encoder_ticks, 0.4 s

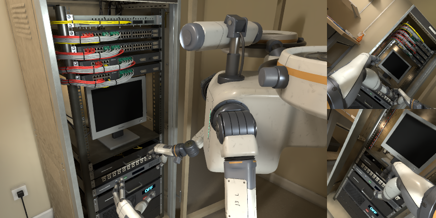R joints -33 43 -30 116 -63 -57 108, 314 -256 89, 48 -13 -87, 80 -34 50, 32, tips 15 15 124, 15 80 126, 6 44 74, -10 40 66, -21 39 59. L joints -6 35 -27 81 -16 61 119, 336 75 216, -12 -99 10, -93 7 -37, 96, tips 15 12 123, 21 -106 124, 4 -106 125, -13 -107 122, -28 -104 102. Torso joints 599. Camera 209 699 765, 5 -93 -38, -100 -6 0
1667,2541,1711,3373,1333,1396,3282,32,15,15,124,15,80,126,6,44,74,-10,40,66,-21,39,59,1978,2446,1746,2973,1866,2747,3399,96,15,12,123,21,-106,124,4,-106,125,-13,-107,122,-28,-104,102,599

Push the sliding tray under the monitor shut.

done
